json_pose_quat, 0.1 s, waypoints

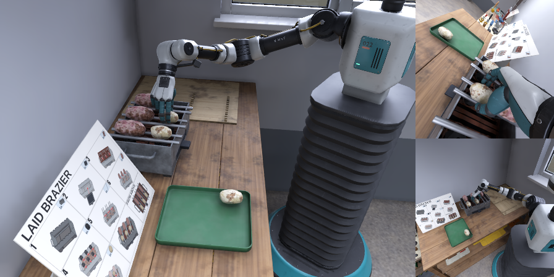R 480 -522 961, 0 0 -100, 87 49 0, 52, tips 15 13 124, 24 80 125, 7 81 125, -10 40 62, -22 39 56. Base. Camera 1204 199 1561, -66 -49 -57, -62 79 3
{"arm": {"position": [0.480, -0.522, 0.961], "rotation": [0.001, -0.503, -0.864, 0.002], "gripper": 0.052, "thumb": [0.015, 0.013, 0.124], "index": [0.024, 0.080, 0.125], "middle": [0.007, 0.081, 0.125], "ring": [-0.010, 0.040, 0.062], "little": [-0.022, 0.039, 0.056]}, "base": [0.000, 0.000, 0.000]}

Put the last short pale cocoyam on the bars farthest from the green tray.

{"arm": {"position": [0.480, -0.522, 0.981], "rotation": [0.000, -0.501, -0.866, 0.000], "gripper": 0.053, "thumb": [0.015, 0.014, 0.124], "index": [0.024, 0.079, 0.125], "ring": [-0.010, 0.040, 0.064]}}
